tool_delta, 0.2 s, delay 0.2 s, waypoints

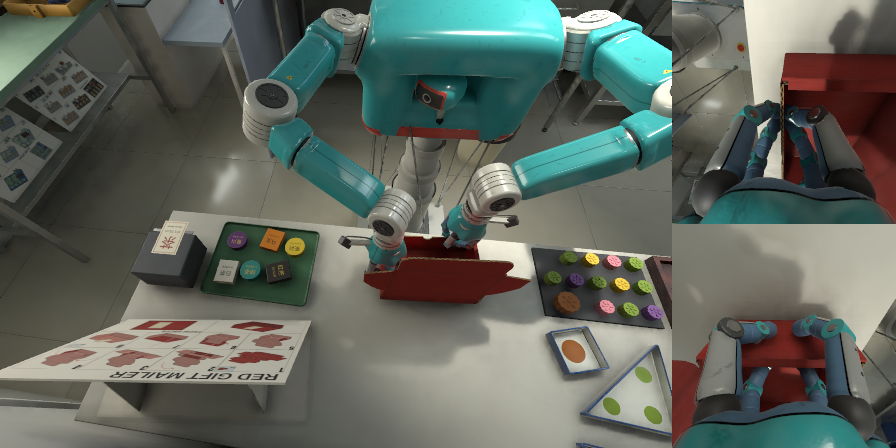R 85 694 312, 1 100 -2, 75 0 67, 18, tips 0 -19 120, 20 0 121, 0 12 119, -12 0 119. L 251 681 366, -9 100 4, 66 9 -74, 0, tips 0 6 122, 7 0 123, 0 -8 122, -7 0 122. Base. Camera 732, -3 85 52, 100 4 0

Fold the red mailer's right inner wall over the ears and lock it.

R501499501501503501538t500485503i514500502m500522504r477500504 L502499505501501500499t499475481i462501461m498537464r538501455 B501500499
